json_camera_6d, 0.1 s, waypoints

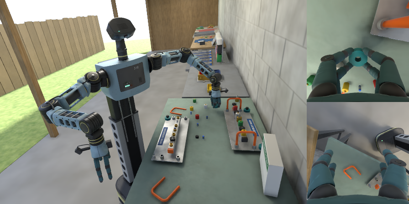R -208 278 827, 13 90 43, -26 -39 89, 112, tips 18 -65 131, 19 65 131, -19 65 131, -19 -65 131. L 481 25 1487, 13 90 43, -3 43 -90, 17, tips 20 17 129, 19 -17 130, -19 -17 130, -19 17 130. Base. Camera 1607, -12 -90 -43
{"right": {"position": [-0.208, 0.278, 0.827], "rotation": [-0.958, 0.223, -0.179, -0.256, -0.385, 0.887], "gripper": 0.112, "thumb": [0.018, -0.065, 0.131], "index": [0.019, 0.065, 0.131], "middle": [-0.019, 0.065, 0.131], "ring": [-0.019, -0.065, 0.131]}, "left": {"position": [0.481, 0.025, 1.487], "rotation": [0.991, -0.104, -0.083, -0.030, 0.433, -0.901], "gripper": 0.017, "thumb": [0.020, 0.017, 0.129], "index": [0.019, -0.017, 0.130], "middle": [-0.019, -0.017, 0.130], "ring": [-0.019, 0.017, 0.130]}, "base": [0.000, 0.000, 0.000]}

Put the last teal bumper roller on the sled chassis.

{"right": {"position": [-0.208, 0.279, 0.826], "rotation": [-0.957, 0.224, -0.185, -0.261, -0.383, 0.886], "gripper": 0.112, "thumb": [0.019, -0.064, 0.131], "index": [0.019, 0.064, 0.131], "middle": [-0.019, 0.065, 0.131], "ring": [-0.019, -0.065, 0.131]}, "left": {"position": [0.380, 0.061, 1.394], "rotation": [0.991, -0.091, -0.098, -0.049, 0.431, -0.901], "gripper": 0.003, "thumb": [0.019, 0.001, 0.123], "index": [0.019, 0.009, 0.117], "middle": [-0.019, 0.008, 0.118], "ring": [-0.018, -0.009, 0.117]}, "base": [0.000, 0.000, -0.001]}
